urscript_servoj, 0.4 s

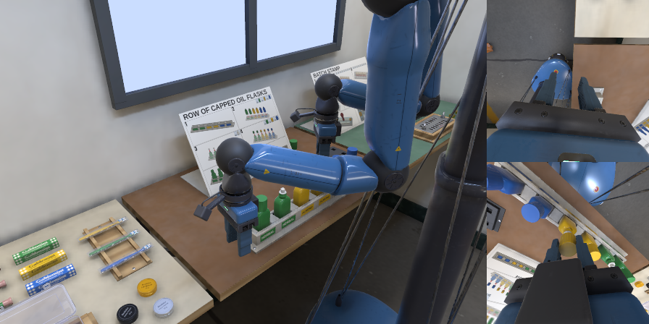R joints -42 -19 128 0 -110 -167, 250 -64 168, 0 0 -100, -47 88 0, 32. L joints 35 -13 120 0 -107 -155, 301 370 147, 0 0 -100, 86 -51 0, 43. Torso joints 831. Base. Camera -23 905 710, 43 -76 -49, -87 -48 -2
servoj([-0.7295, -0.3305, 2.2416, -0.0004, -1.9156, -2.9064]) # right
rq_move(168) # right
servoj([0.6143, -0.2245, 2.0920, 0.0032, -1.8700, -2.7137]) # left
rq_move(139) # left
set_torso([0.831])
set_base([0.000, 0.000, 0.0000])

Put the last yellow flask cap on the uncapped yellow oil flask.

servoj([-0.7210, -0.3405, 2.1755, -0.0006, -1.8394, -2.9149]) # right
rq_move(193) # right
set_base([0.000, 0.000, 0.0004])
